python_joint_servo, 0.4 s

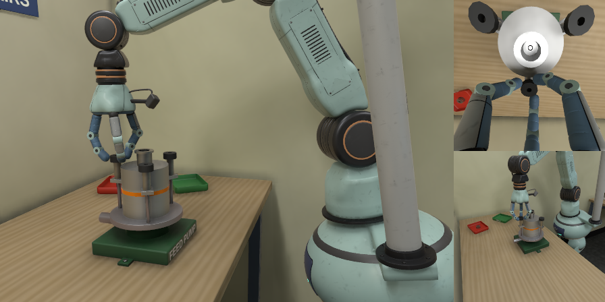R joints -19 12 93 -4 65 -41, 444 151 194, -1 -1 -100, 47 88 -1, 29, tips 0 -22 146, 23 2 145, -13 18 145. Torso joints 165. Base. Camera 26 799 356, 25 -95 -20, -97 -26 0
arm.servo_j([-0.337, 0.212, 1.624, -0.074, 1.133, -0.716])
arm.gripper.move(0.029)
arm.move_thumb(0.000, -0.022, 0.146)
arm.move_index(0.023, 0.002, 0.145)
arm.move_middle(-0.013, 0.018, 0.145)
torso.move(0.165)
base.move(0.000, 0.000, 0.000)

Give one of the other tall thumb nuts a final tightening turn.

arm.servo_j([-0.341, 0.190, 1.576, -0.072, 1.202, -0.718])
arm.gripper.move(0.035)
arm.move_thumb(0.000, -0.026, 0.146)
arm.move_index(0.024, 0.009, 0.146)
arm.move_middle(-0.020, 0.016, 0.146)
